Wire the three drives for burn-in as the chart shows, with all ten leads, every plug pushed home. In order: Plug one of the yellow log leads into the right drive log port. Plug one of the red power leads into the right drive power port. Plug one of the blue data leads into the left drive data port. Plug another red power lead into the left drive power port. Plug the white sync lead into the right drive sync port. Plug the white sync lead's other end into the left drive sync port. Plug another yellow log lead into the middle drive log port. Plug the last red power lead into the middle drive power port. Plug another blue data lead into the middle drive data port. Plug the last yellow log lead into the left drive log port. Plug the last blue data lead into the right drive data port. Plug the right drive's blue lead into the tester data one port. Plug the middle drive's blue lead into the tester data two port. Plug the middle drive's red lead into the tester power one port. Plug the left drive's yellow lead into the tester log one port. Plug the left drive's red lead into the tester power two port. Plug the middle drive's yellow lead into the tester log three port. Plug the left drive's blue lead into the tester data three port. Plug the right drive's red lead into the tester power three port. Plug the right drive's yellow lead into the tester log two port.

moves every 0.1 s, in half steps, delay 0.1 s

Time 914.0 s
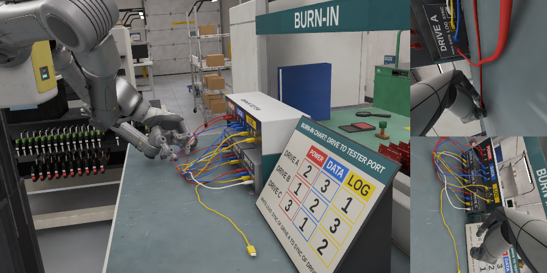C516 R476581484541582460570500571015t515529634i516573636m507547580r489544571e445490413 L472630656504548588400505501004t515467636i517441636m507453580r489457571e371573645

Lt503477493i503515494r500500497
Lt503478493i503514495m500500497r500500497
Lt502478493m500500497r500500497
Lt503478493i502514494m500500497r500500497
Lt502478493m500500497r500499497
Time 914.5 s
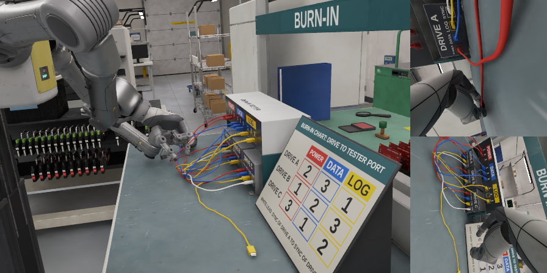C516 R476581484541582460570500571015t515529634i516573636m507547580r489544571e445490413 L472630656504548588400505501002t516466635i519443635m507453574r489457566e371573645

Lt502484495i501510495r500500498
Lt501494499i501504499m500500501r500500501
Lt500501500i501500500
Li501500500
Li501499500
